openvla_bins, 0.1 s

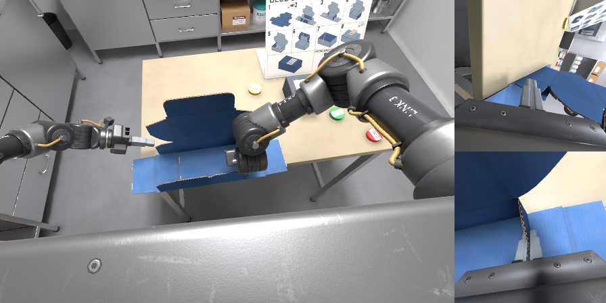R 42 8 781, -9 -6 99, 99 -15 8, 3. L -264 -30 771, 87 8 48, 46 -47 -75, 0. Base. Head -6 63. Camera 1579, 0 -45 -89

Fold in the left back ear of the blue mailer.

128 128 128 128 128 128 0 135 134 127 129 123 126 0 128 128 128 128 128
